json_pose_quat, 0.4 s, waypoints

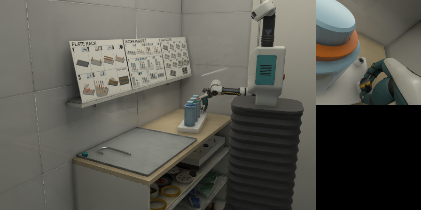R 428 -500 76, 0 1 -100, 86 -50 0, 30, tips 15 25 124, 24 71 125, 6 70 124, -10 43 56, -22 41 51. Base. Camera -52 1721 654, 35 -91 -24, -93 -36 0
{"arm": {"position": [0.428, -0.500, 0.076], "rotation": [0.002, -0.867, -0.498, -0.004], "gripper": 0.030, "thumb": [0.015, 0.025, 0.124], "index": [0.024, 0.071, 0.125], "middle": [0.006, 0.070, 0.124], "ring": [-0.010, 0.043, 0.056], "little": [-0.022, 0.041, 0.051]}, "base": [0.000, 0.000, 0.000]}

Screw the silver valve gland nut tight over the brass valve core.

{"arm": {"rotation": [-0.001, -0.993, -0.115, -0.002], "gripper": 0.015, "thumb": [0.018, 0.041, 0.120], "index": [0.023, 0.061, 0.123], "middle": [0.006, 0.063, 0.122], "ring": [-0.010, 0.044, 0.056], "little": [-0.021, 0.041, 0.051]}, "base": [0.000, 0.000, -0.001]}
